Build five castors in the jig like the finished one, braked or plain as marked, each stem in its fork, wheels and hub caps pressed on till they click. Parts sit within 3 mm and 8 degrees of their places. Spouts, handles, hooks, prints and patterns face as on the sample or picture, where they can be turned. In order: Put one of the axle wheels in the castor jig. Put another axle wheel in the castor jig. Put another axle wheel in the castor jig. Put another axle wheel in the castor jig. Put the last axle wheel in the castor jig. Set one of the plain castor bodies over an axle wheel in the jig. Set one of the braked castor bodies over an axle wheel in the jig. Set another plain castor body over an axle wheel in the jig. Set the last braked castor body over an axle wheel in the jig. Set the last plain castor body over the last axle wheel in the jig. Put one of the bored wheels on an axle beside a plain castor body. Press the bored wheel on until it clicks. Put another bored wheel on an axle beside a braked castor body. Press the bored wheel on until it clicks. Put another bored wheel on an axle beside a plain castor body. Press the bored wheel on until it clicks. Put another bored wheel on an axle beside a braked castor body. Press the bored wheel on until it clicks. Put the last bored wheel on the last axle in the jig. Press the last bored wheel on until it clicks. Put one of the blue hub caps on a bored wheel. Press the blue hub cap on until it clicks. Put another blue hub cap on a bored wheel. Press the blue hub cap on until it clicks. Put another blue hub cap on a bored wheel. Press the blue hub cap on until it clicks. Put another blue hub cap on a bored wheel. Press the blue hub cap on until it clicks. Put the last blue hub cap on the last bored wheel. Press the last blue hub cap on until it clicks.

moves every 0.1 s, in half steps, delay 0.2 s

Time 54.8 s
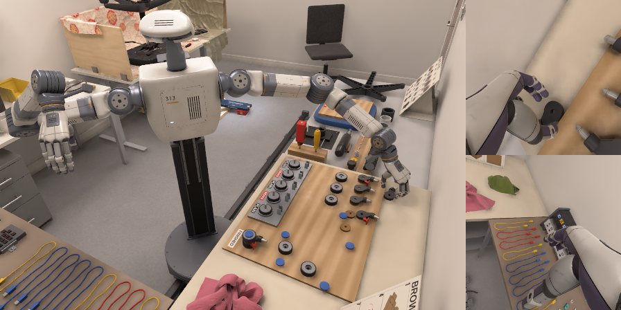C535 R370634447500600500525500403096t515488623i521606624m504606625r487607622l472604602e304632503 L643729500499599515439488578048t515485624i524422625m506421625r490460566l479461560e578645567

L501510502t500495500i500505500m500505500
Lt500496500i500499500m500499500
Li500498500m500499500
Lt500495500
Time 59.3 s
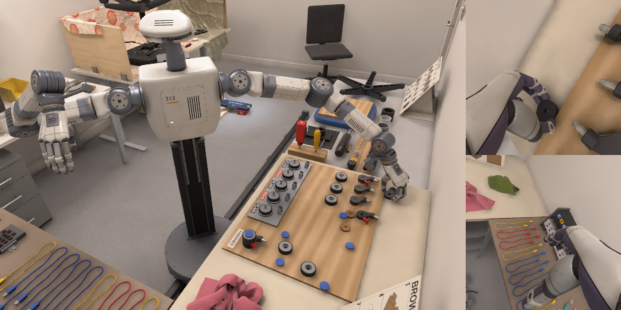C535 R370634447500600500525500403096t515488623i521606624m504606625r487607622l472604602e304632503 L643733501498599515442487581032t516476624i524430625m506428624r490460563l479461557e577648565

Lt500502500i500498500m500498500
L498506501t500504500i500496500m500496500
Lt500506500i500495500m500495500
hold
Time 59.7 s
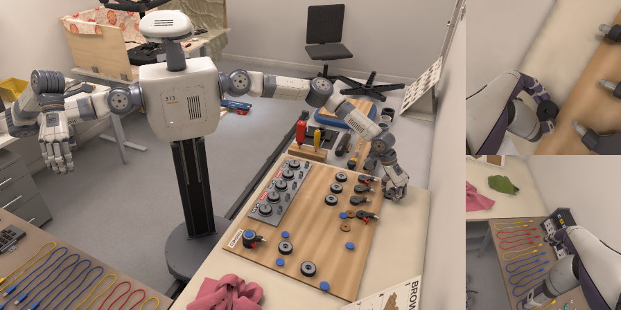C535 R370634447500600500525500403096t515488623i521606624m504606625r487607622l472604602e304632503 L643733501499599515442487581033t515476624i524429625m506427625r490460563l479461557e577648565

Lt500506501m500499500
L500504500t501506501
Lt501506501
Lt501506501
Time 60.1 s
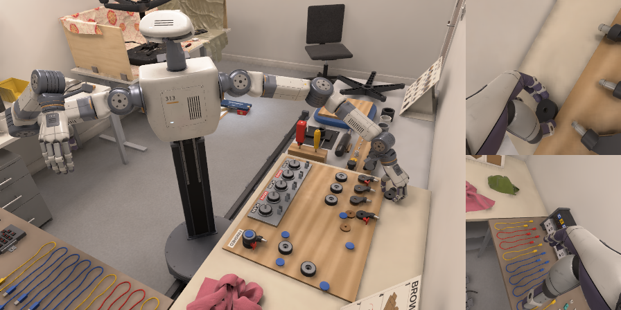C535 R370634447500600500525500403096t515488623i521606624m504606625r487607622l472604602e304632503 L643733501499599514442487581040t515479623i524424625m506423625r490460563l479461557e577648565

Lt501506501
hold
Lt500505500
hold
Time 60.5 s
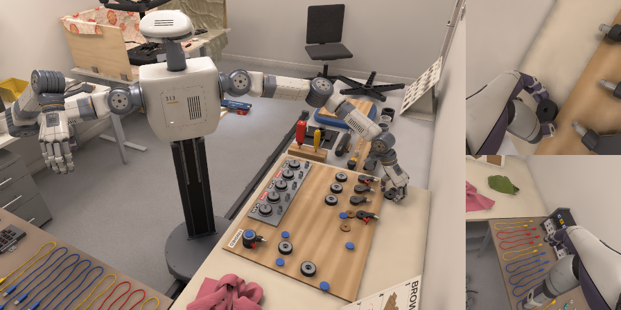C535 R370634447500600500525500403096t515488623i521606624m504606625r487607622l472604602e304632503 L643733501499599514443487581043t516482624i524424625m506423625r490460563l479461557e577648565

hold
hold
hold
L499502503t500501500
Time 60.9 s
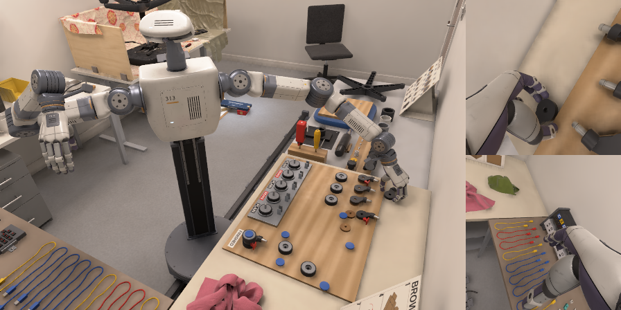C535 R370634447500600500525500403096t515488623i521606624m504606625r487607622l472604602e304632503 L643733501499599514443487581046t516485624i524424625m506423625r490460563l479461557e577648565

L500502504t500495500i500504500m500505500r500500503l500500503
L501504504502502499500t499490500
Lm500505500
Lt499495500i500504500m500499500
Lt499495500i500499500m500499500
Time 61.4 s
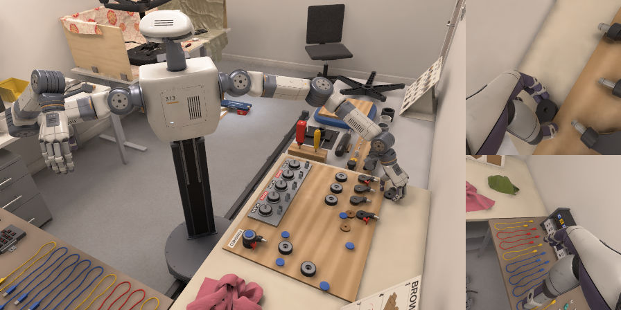C535 R370634447500600500525500403096t515488623i521606624m504606625r487607622l472604602e304632503 L643733501499599515443487581042t516484624i524427625m506426625r490460566l479461559e577648566

Lt499495500
hold
Lt499498500m500501500
L502508499t500494499i500503500m500504499r500500499l500500499
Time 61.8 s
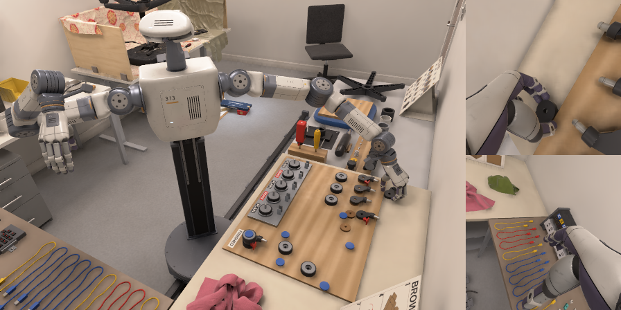C535 R370634447500600500525500403096t515488623i521606624m504606625r487607622l472604602e304632503 L643733501499599515443487581039t516480625i524427625m506425625r490460566l479461560e577648565

Lt500487497i499506499m500507498r500500497l500500497
Lt501480495i499509498m500509497
Lt501479495i499508499m500509498r500500497l501500497
Lt501482496m500509498
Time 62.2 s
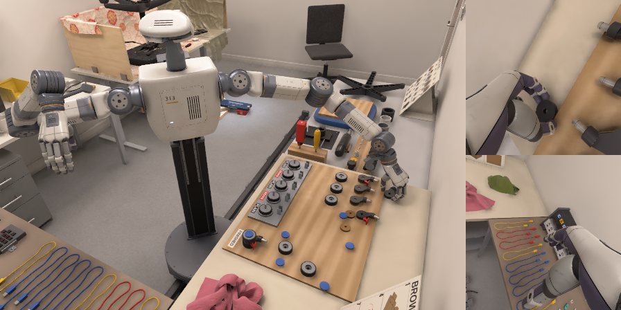C535 R370634447500600500525500403096t515488623i521606624m504606625r487607622l472604602e304632503 L643733502499599516443487581036t515479624i524429625m506427625r490460565l479461559e577648565

Lt501492498i500503499m500504499
L500508500t500506501i500498500m500498500r500500501l499500501
Lt500508501i500496500m500496500
Lt500509501i500494500m500494500
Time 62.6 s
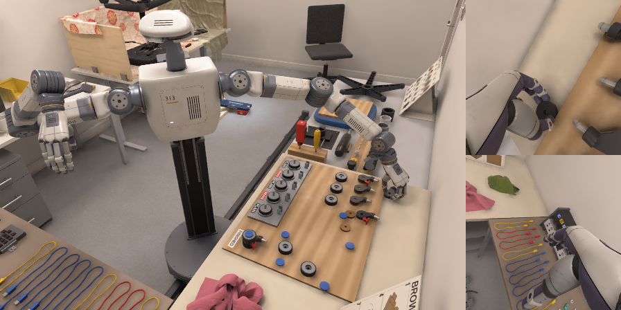C535 R370634447500600500525500403096t515488623i521606624m504606625r487607622l472604602e304632503 L643732501499599515443487581026t515471623i523432625m506429625r491460562l479461556e577648565

Lt500509501i500494500m500495500
L498506501m500498500
Lt501507501
Lt501507500
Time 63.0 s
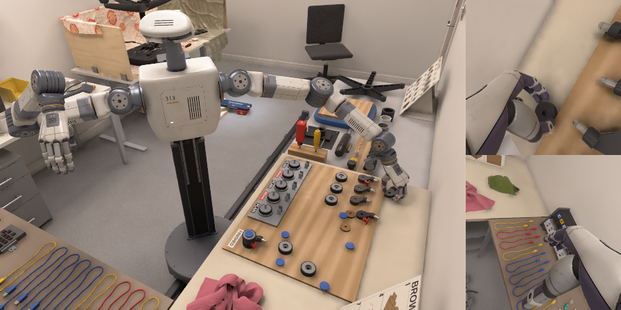C535 R370634447500600500525500403096t515488623i521606624m504606625r487607622l472604602e304632503 L643733501499599515443487581037t515477623i523426624m506423624r491460563l478461557e577648565

hold
Lt501506500
Lt501505501
hold
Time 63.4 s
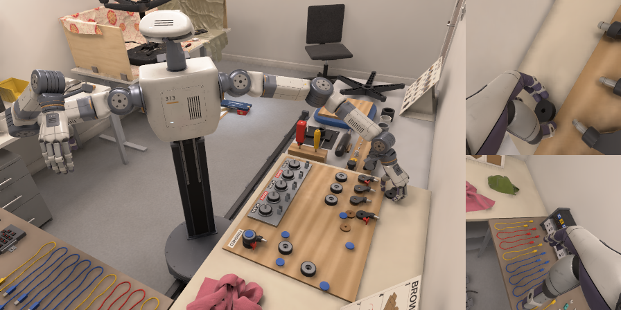C535 R370634447500600500525500403096t515488623i521606624m504606625r487607622l472604602e304632503 L643733501499599515443487581043t515482623i523424625m506423624r491460563l478461557e577648565

hold
Lt500501501
hold
hold
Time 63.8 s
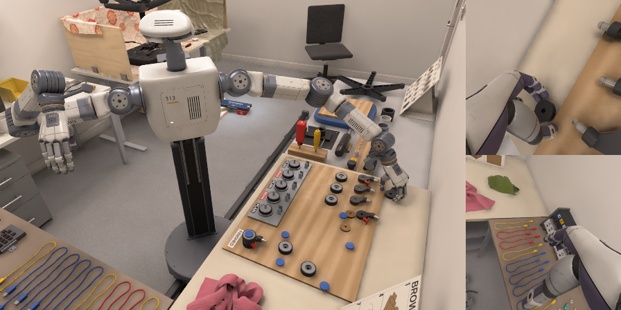C535 R370634447500600500525500403096t515488623i521606624m504606625r487607622l472604602e304632503 L643733501499599515443487581046t515484624i523424625m506423624r491460563l478461557e577648565

Lt500501500
Lt500501500
Lt500500499
hold
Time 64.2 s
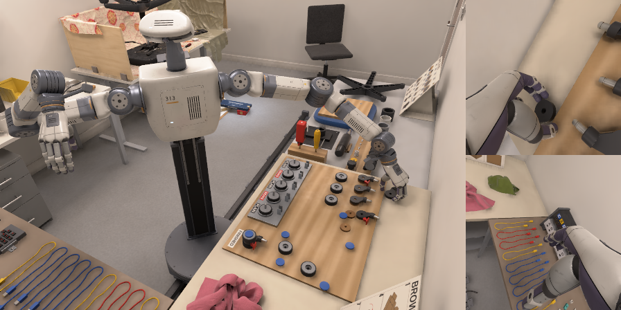C535 R370634447500600500525500403096t515488623i521606624m504606625r487607622l472604602e304632503 L643733501499599515443487581045t515484625i523424625m506423624r491460563l478461557e577648565

L502504499497496499500
L506502498496484495500t500499500
L510498498495470493500
L513498495493464492500
L515498494492464490500t501496500
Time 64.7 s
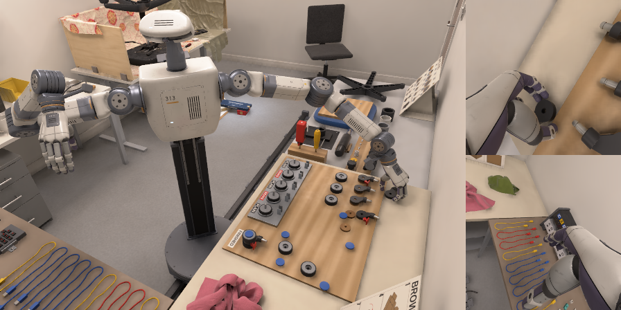C535 R370634447500600500525500403096t515488623i521606624m504606625r487607622l472604602e304632503 L644733501499599514440488579046t515485624i523424625m506423624r491460563l478461557e577648566

L517500494493470492500
L519502493493478494500t501495500
L522508490497488497500
L521514488t501494500
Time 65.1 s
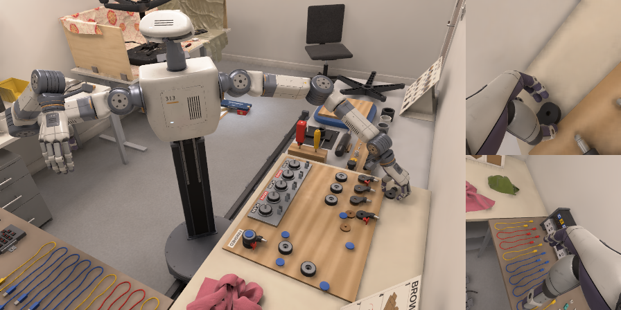C535 R370634447500600500525500403096t515488623i521606624m504606625r487607622l472604602e304632503 L646732501502599510423495564046t515485624i523424625m506423624r491460563l478461557e577646566

hold
L507506497t500501500r500500501l501500501
hold
L501502502i500497501
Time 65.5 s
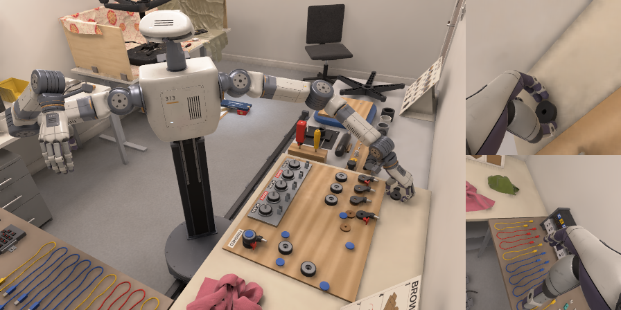C535 R371634447500600500525500403096t515488623i521606624m504606625r487607622l472604602e304632503 L650734499502600509420496560041t516480624i523426624m506423624r491460563l478461557e577650563

hold
L502502499500496500500t500501500
L501502502499492498500
L501502504499488498500i500497500
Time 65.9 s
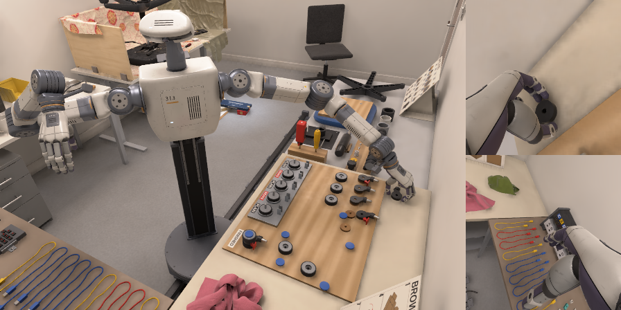C535 R370634447500600500525500403096t515488623i521606624m504606625r487607622l472604602e304632503 L650734499503600509420497560043t515483624i523425625m506423624r491460564l479461558e577650563

L500502506499484498500
L501502504499484498500
L501500504499488498500t500499500i501498501m500500501r499500502l500500502
L500500500499492498500t500495500i501509501m500504501
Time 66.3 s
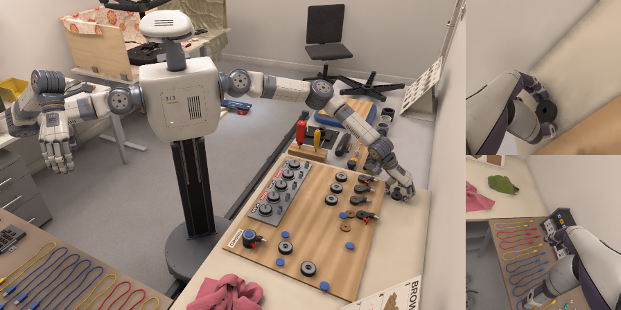C535 R370634447500600500525500403096t515488623i521606624m504606625r487607622l472604602e304632503 L650734499503600508416498554045t515483624i523423625m506423624r491460564l479461558e577650563

L500502500e501494497
L500504500i500506500m500505500
Lt499497500i499504499m500505500
Lt500497500i499505499m500502499l500500499
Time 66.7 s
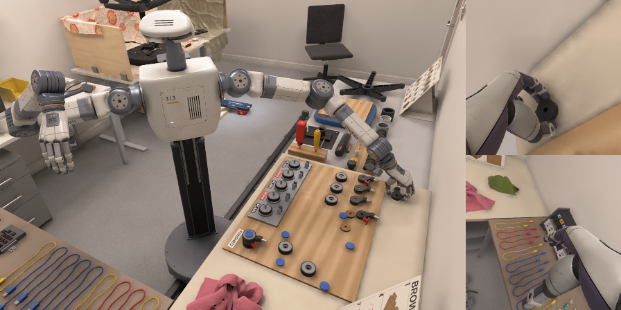C535 R370634447500600500525500403096t515488623i521606624m504606625r487607622l472604602e304632503 L650734500504600508412500548038t516480624i524428626m506426625r490460566l479461560e577649563

Lt501489498i499508498m500504498r500499498l500500498
Lt502481496i499511498m500507498r500500497l501500497
L500500500t502481495m500507498
L500482500501502502500t502481495i498512497m500508497r500500497l501499497
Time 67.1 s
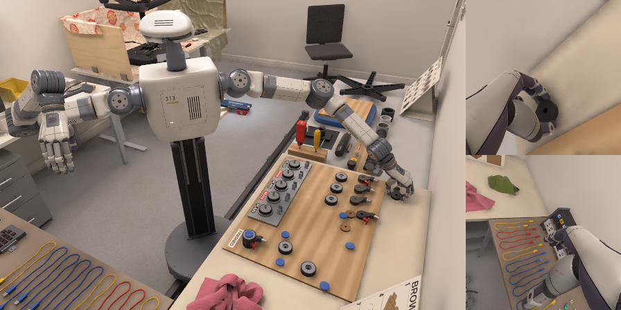C535 R370634447500600500525500403096t515488623i521606624m504606625r487607622l472604602e304632504 L650734500504600508412500548034t515479624i524430625m506429625r490460566l478461559e577649563

L497460497501504502500t501481495i498513497m499509497r500500497
L496430495500506500500l500500498
L485416499500510500500r500500497l500500498
L460426518498520501500
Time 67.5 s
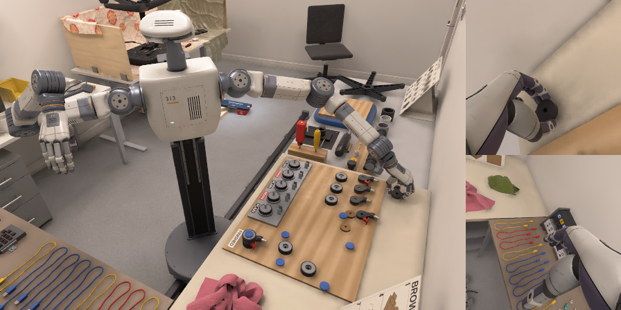C535 R371634447500600500525500403096t515488623i521606624m504606625r487607622l472604602e304632504 L650731500503600508413499549032t515477624i524430625m506430625r490460562l479460556e578647564

L428454536499530503500r500499497l500499498
L405480554500536504500
L394494560500538504500r500499498l500499498
L389500564498538505500
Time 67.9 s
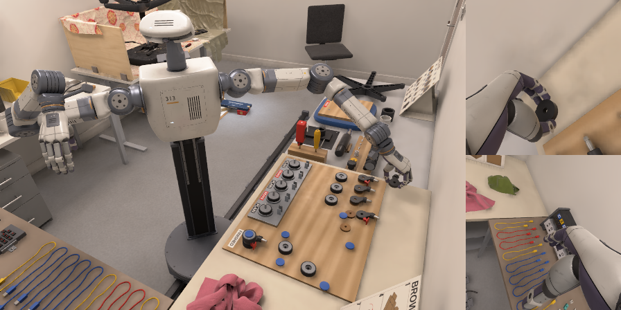C535 R370634447500600500525500403096t515488623i521606624m504606625r487607622l472604602e304632504 L643717502505600507419500559032t515477624i524430625m505430625r490460559l478459553e578633575

L387502563498538505500
L388502564498538505500r500499499
L387502563498538505500
L389502562498538505500
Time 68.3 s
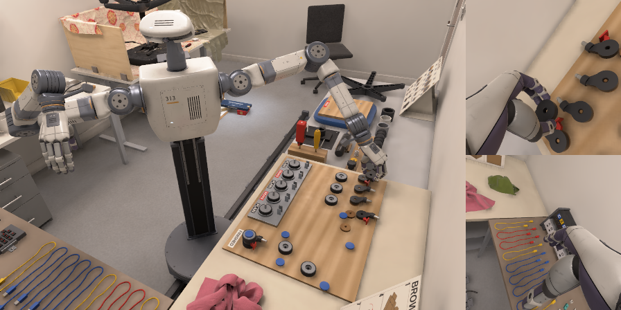C535 R371634447500600500525500403096t515488623i521606624m504606625r487607622l472604602e304632504 L622716514504600505437499577032t515477624i524430625m505430625r490459557l478458552e574615585

L387502563500538504500r500498499
L389502564499538503500
L389502562500538504500
L389502562498538505500
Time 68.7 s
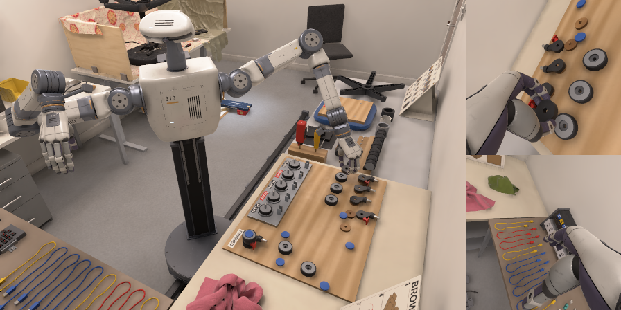C535 R371634447500600500525500403096t515488623i521606624m504606625r487607622l472604602e304632504 L601716525503600503458498591032t515477624i524430625m505430625r490458556l478458551e567605594

L391502563500538504500
L391502563500540504500
L392500560500538504500
L400500558497536503500
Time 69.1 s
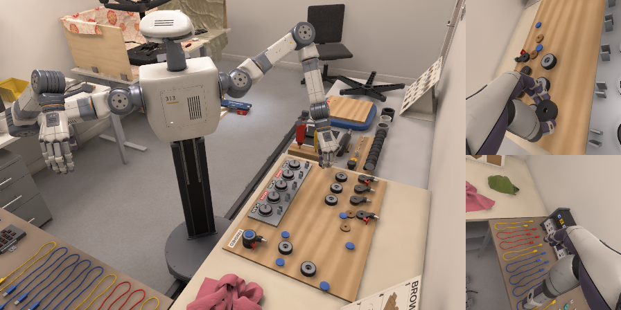C535 R371634447500600500525500403096t515488623i521606624m504606625r487607622l472604602e304632504 L580716537502600502482499598032t515477624i524430625m505430625r490457556l478458551e560599602

L412500551497532503500
L435502538499524503500
L458502525501514502500
L480502510501506502500
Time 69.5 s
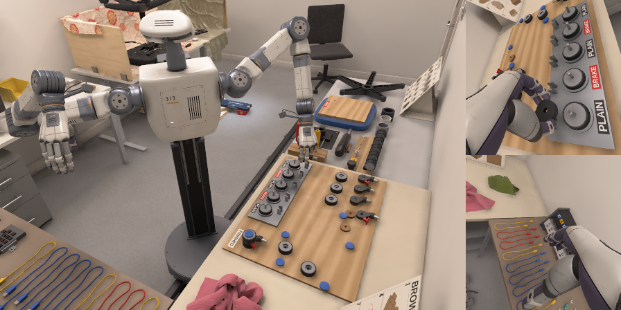C535 R370634447500600500525500403096t515488623i521606624m504606625r487607622l472604602e304632504 L560716548501600500506500600032t515477624i524430625m505430625r490457556l478458551e555594606

hold
hold
Lm501508498
hold
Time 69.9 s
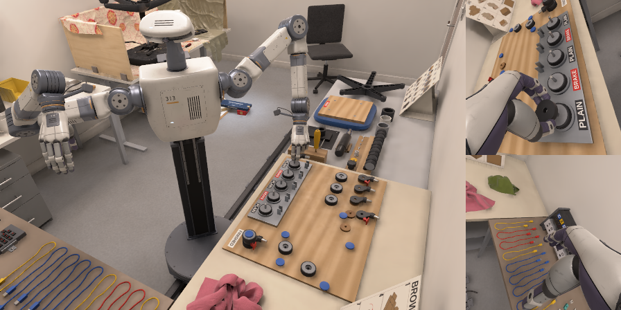C535 R371634447500600500525500403096t515488623i521606624m504606625r487607622l472604602e304632504 L555716551500600500513500599032t515477624i524430625m505430625r490457556l478458551e554593606

L501504502499504503500
L500508504497508503500
L500518504497508503500
L499528503
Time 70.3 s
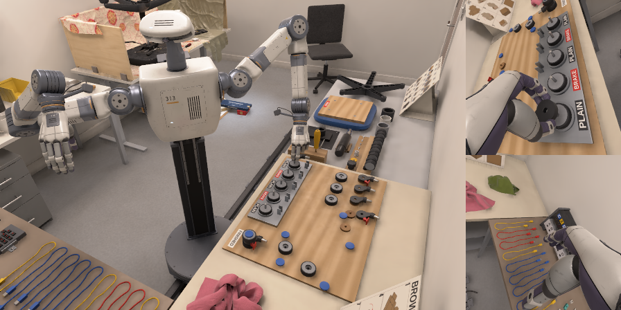C535 R370634447500600500525500403096t515488623i521606624m504606625r487607622l472604602e304632504 L555716551499600500513500599032t515477624i524430625m506430625r490457556l478458551e554593606

L498532501
L500530500
L499522498
L500514500i498512497m500508498
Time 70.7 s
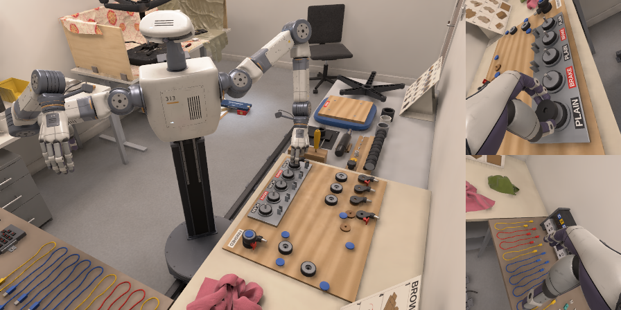C535 R371634447500600500525500403096t515488623i521606624m504606625r487607622l472604602e304632504 L554721552498600499517502599032t515477624i524430625m507430625r490457556l478458551e557598605

Lt501491498i499506499m500504499
L500500500t499500500i500499500m500499500
Lt500502500i500498500m500497500
Lt500504500i500496500m500495500
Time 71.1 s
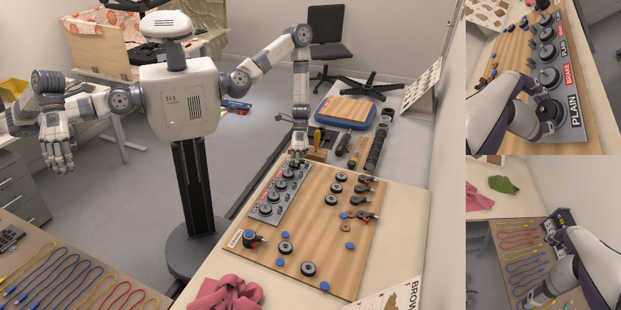C535 R371634447500600500525500403096t515488623i521606624m504606625r487607622l472604602e304632504 L554724552498600499517502599032t515478624i524430626m506430625r490457556l478458551e558601606

Lt500505500i500493500m500494500r500502502l500501501
Li500495500m500496500r500501504l501503503
Lt500502500r500502507l501502505
L500496500t500502500i499498500m500499500
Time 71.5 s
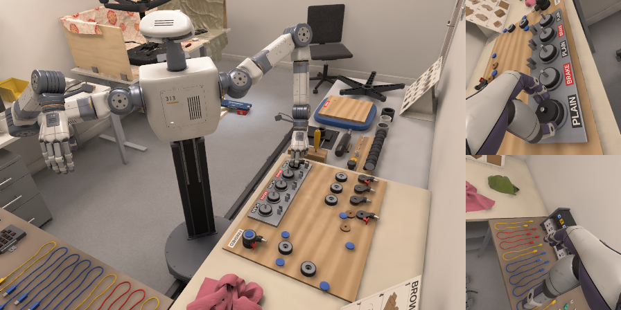C535 R371634447500600500525500403096t515488623i521606624m504606625r487607622l472604602e304632504 L554724552498600499517502599041t515482624i524426626m506425625r490457556l478459551e558601606

L502482499500502500500t500501500m500499500r500500504l500500502
L509468496500506500500r500500502l500500502
L534460489500514500500r500500502
L564464476499522498500
